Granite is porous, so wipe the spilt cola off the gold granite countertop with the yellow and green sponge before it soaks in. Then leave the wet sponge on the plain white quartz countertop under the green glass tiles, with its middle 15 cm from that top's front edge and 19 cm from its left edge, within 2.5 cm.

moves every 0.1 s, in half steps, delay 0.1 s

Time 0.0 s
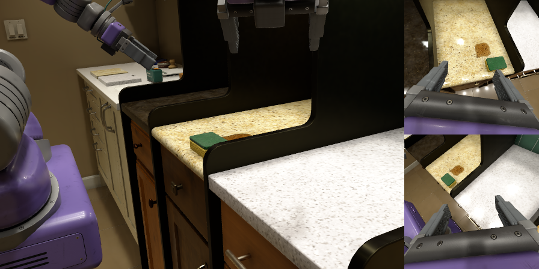C518 R524512382515566573598501479094e444451336 L468529492574567507508501400094e367452459

hold
L500498500500502500500
L502494501499506502500
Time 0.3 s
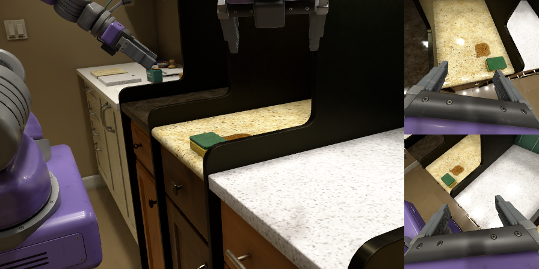C518 R524512382515566573598501479094e444451336 L468529492574567507508501400094e367452459

L506486500499514504500
L511480498498524506500
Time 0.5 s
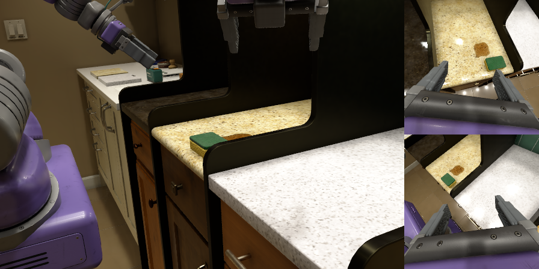C518 R524512382515566573598501479094e444451336 L468528492574567504504501400094e367452459

L515480493498532506500
L518484491498534506500
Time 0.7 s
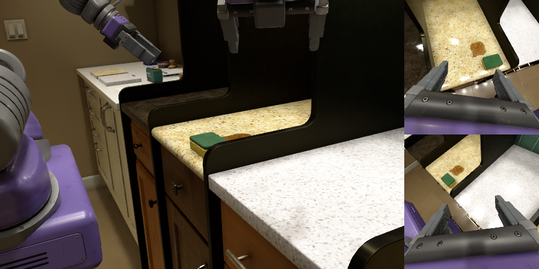C518 R524512382515566573598501479094e444451336 L469526492573569498497500400094e369451460

L521490488498536506500
L525498483499536504500
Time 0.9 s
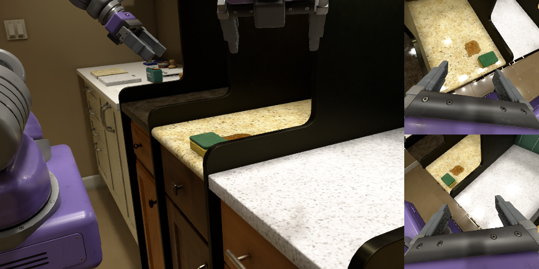C518 R524512382515566573598501479094e444451336 L472524491570570486481499402094e372451462

L529510478501536503500
L532518475501536503500
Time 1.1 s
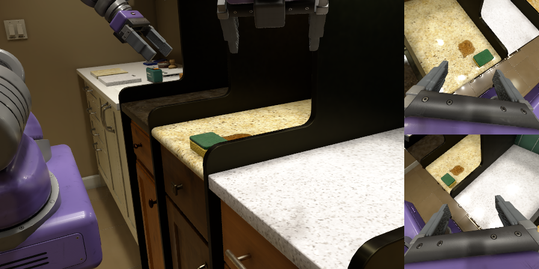C518 R524512382515566573598501479094e444451336 L475524489566571476467499406094e377451466

L536530470500536500500
L540542465499536497500
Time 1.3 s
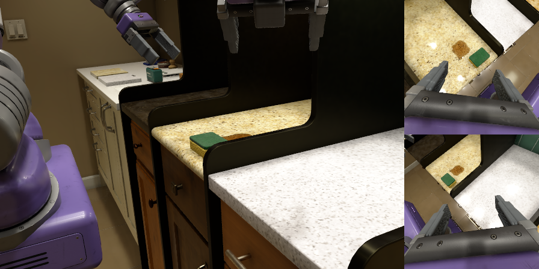C518 R524512382515566573598501479094e444451336 L478526486561572467454499411094e383451469

L544554460499536497500
L545564454499536496500
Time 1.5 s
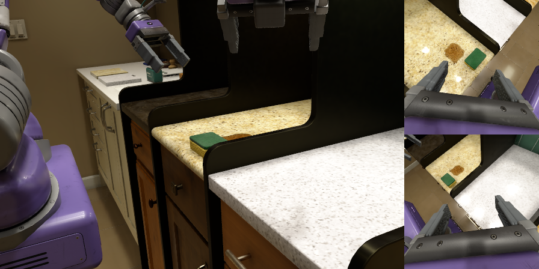C518 R524512382515566573598501479094e444451336 L483532482557571459442499418094e391452473

L546572452498536495500
L546576452498534495500
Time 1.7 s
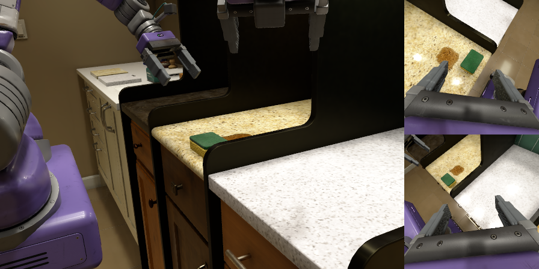C518 R524512382515566573598501479094e444451336 L488539476551570451431499428094e401454477

L542572458498532495500
L534564463497530497500
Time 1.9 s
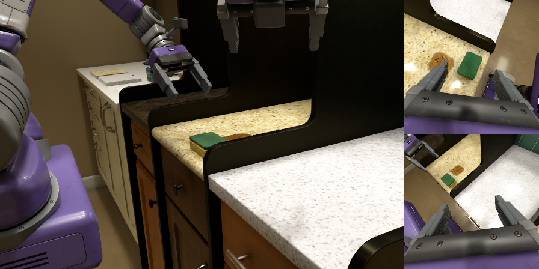C518 R525512382515566573598501479094e444451336 L493548471545569444422500437094e411458481

L521546476498524499500
L510522489500516500500
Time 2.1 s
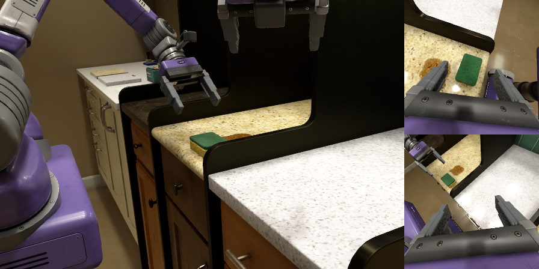C518 R525512382515566573598501479094e444451336 L497554467539568438416500446094e420463484

L503506497502508501500
hold
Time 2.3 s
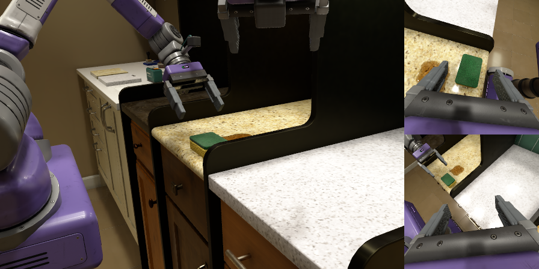C518 R525512382515566573598501479094e444451336 L497556467536568436413500451094e424465485

L499500502500500500500
L499500502
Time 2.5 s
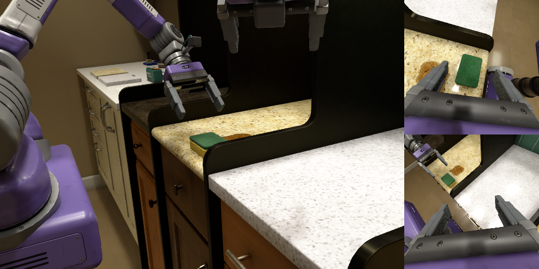C518 R524512382515566573598501479094e444451336 L497556466536568436413500451094e425465484

hold
L501506496
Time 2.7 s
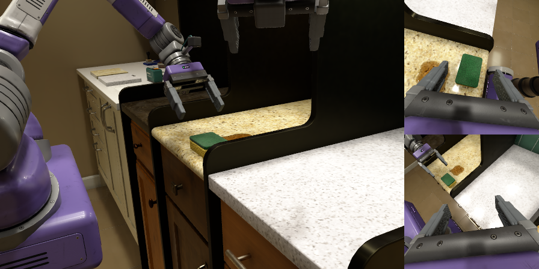C518 R525512382515566573598501479094e444451336 L497556467536568436413500451094e425465485

L505516493500502500500
L508532488500506500500
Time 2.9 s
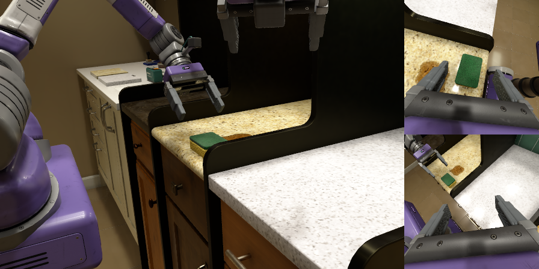C518 R524512382515566573598501479094e444451336 L497557466536568436413500451094e425465485

L513550481500506500500
L514558479500504500500
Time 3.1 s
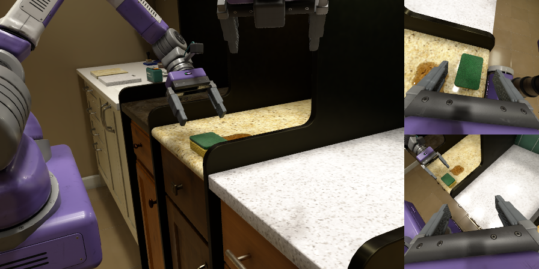C518 R524512382515566573598501479094e444451336 L499561465534568435411500453094e428467485

L511554481500502500460
L508542484500500500460
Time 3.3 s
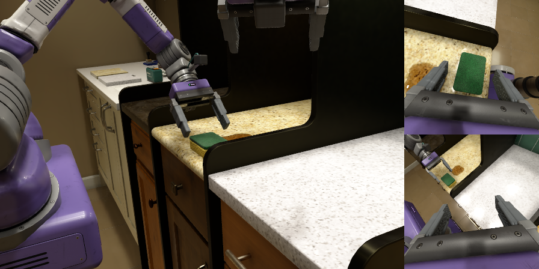C518 R525512382515566573598501479094e444451336 L500568462533568435411500455094e432471487

L506530487500500500460
L503518492500500500464
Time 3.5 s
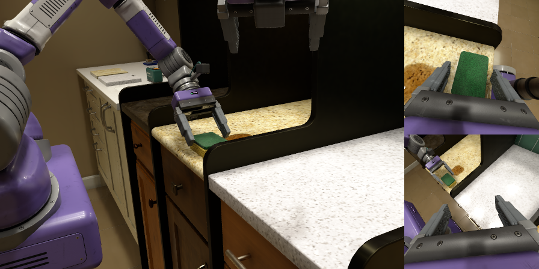C518 R524512382515566573598501479094e444451336 L501572460533568435411500455077e435474488

L501508498
hold
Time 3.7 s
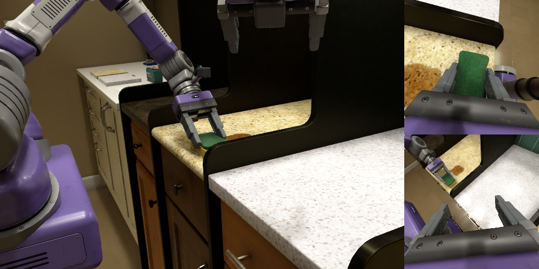C518 R524512382515566573598501479094e444451336 L501573460533568435411500455056e436475488

L500502500500500500496
hold
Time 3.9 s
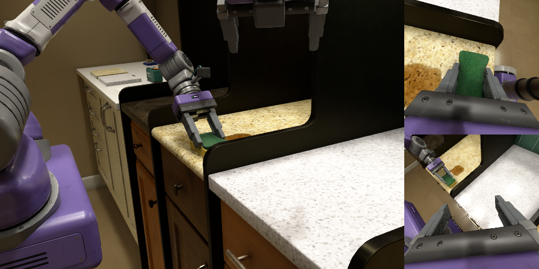C518 R524512382515566573598501479094e444451336 L501573460533568435411500455049e436475488

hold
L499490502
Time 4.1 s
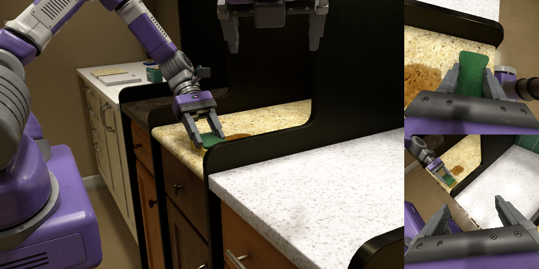C518 R524512382515566573598501479094e444451336 L501573460533568434411500455049e436475488

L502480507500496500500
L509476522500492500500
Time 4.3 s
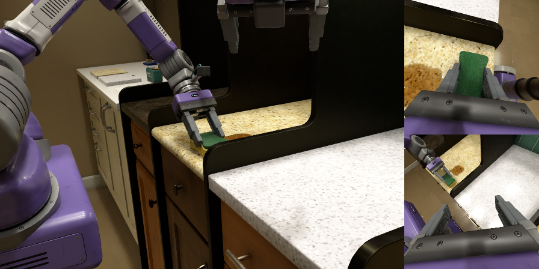C518 R525512382515566573598501479094e444451336 L501572460533568435411500454049e435475488

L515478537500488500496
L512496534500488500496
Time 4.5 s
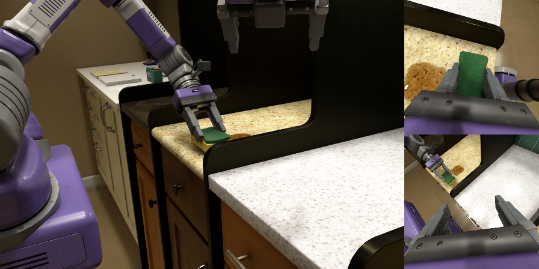C518 R524512382515566573598501479094e444451336 L503569463536568436413500451053e434473488

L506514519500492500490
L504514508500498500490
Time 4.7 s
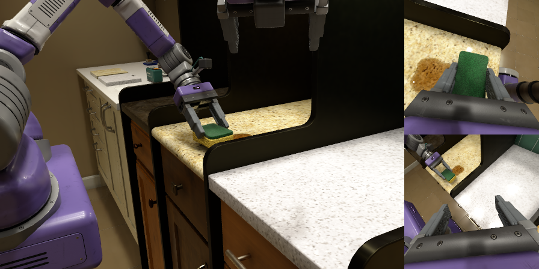C518 R524512382515566573598501479094e444451336 L504570467538568437415500447060e433473488

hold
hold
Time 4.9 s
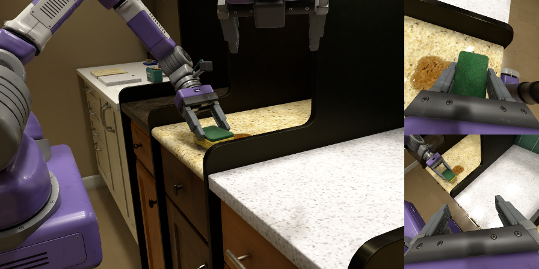C518 R525512382515566573598501479094e444451336 L504571467539568438415500447062e434475489

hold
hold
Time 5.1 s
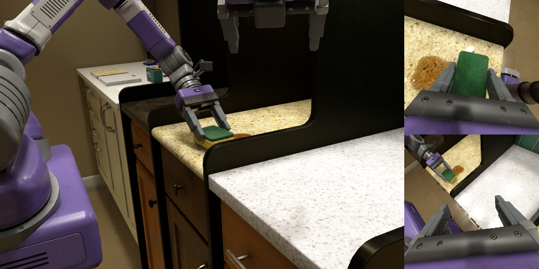C518 R524512382515566573598501479094e444451336 L504571467539568438415500447064e434475489

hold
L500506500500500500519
